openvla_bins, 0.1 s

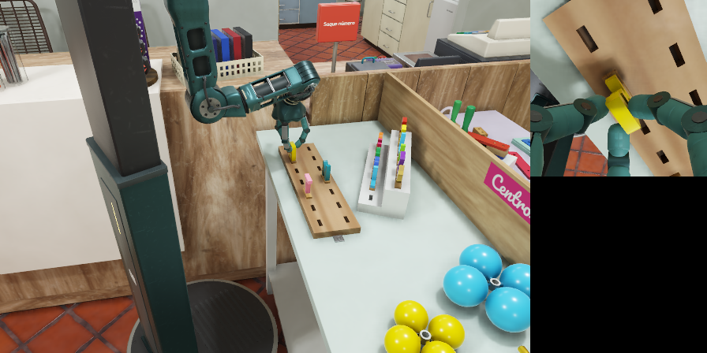R 79 -97 1207, 9 82 57, 64 39 -66, 18, tips 0 -18 152, 15 9 152, -14 8 152. Base. Camera 677, -1 -83 -56

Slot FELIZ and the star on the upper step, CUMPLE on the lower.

128 127 128 128 128 128 0 128 128 128 128 128 128 128 128 128 128 128 128
